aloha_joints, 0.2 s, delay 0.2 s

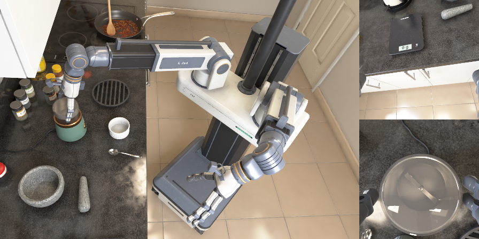R joints 26 101 140 0 -83 92, 614 -442 164, 28 -13 -95, -47 -88 -1, 101, tips 0 -58 146, 12 59 147, -12 60 147. L joints 12 110 23 33 -76 22, 604 159 273, 61 -41 -68, -74 -61 -29, 126, tips 0 75 145, 12 -74 147, -12 -74 147. Torso joints 687. Camera 935 250 1033, -54 -31 -78, -64 76 14
[0.216, 1.927, 0.023, 0.573, -1.333, 0.387, 1.00, 0.000, 0.075, 0.145, 0.012, -0.074, 0.147, -0.012, -0.074, 0.147, 0.450, 1.768, 0.140, 0.002, -1.450, 1.611, 0.80, 0.000, -0.058, 0.146, 0.012, 0.059, 0.147, -0.012, 0.060, 0.147, 0.687]

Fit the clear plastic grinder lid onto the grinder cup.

[0.216, 1.927, 0.023, 0.574, -1.333, 0.386, 1.00, 0.000, 0.075, 0.145, 0.012, -0.074, 0.147, -0.012, -0.074, 0.147, 0.450, 1.775, 0.133, 0.003, -1.457, 1.611, 0.92, 0.000, -0.069, 0.146, 0.012, 0.067, 0.147, -0.012, 0.067, 0.147, 0.687]
